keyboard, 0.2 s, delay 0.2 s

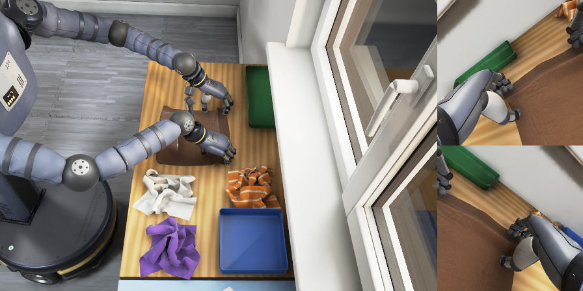R 49 1071 754, 2 100 7, 100 -2 1, 52, tips 15 14 124, 21 80 125, 4 82 125, -13 79 122, -28 81 109. L 46 1071 940, 2 100 -7, -100 2 -1, 48, tips 15 -16 124, 21 -78 125, 4 -81 125, -12 -78 122, -28 -80 110. Base. Camera 1846, 4 80 59, 100 -5 0

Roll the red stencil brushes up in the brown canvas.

R> x19 thumb 1 16 -2 index -1 -7 -1 middle 0 -1 0 ring 0 -3 0 little 0 -3 0 L> x23 thumb 0 5 2 middle 0 2 0 ring 0 4 0 little 0 4 0
